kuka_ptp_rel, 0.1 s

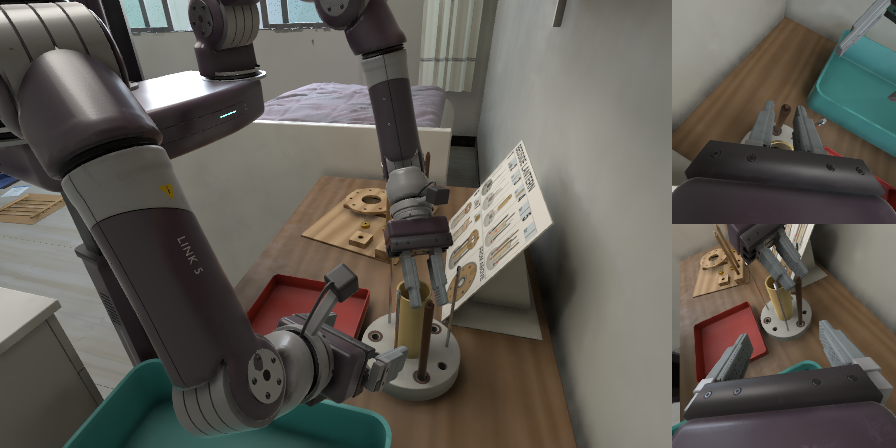R joints 13 58 57 31 -118 -67 -142, 508 -110 225, 5 82 -57, 100 -7 -1, 94. L joints -3 57 43 66 119 42 16, 550 29 202, 46 -61 -64, -80 -60 0, 29. Torso joints 909. Base. Camera 666 -403 598, -46 72 -52, 86 51 -4

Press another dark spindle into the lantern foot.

R: PTP_REL {A1 -0.01, A2 0.12, A3 -0.11, A4 -0.07, A5 -0.02, A6 -0.02, A7 0.07}
L: PTP_REL {A1 2.61, A2 -3.35, A3 1.89, A4 2.97, A5 0.03, A6 1.02, A7 -1.69}
L: GRIP(31.6)
